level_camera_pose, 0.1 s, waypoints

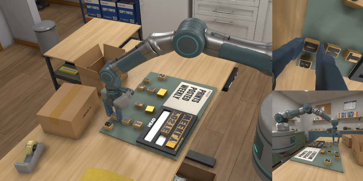R -177 944 1012, -1 100 0, 87 1 -50, 35. Base. Camera 982, -6 62 78, 99 10 0
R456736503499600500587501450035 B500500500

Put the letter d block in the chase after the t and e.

R461728501499600500586501449025
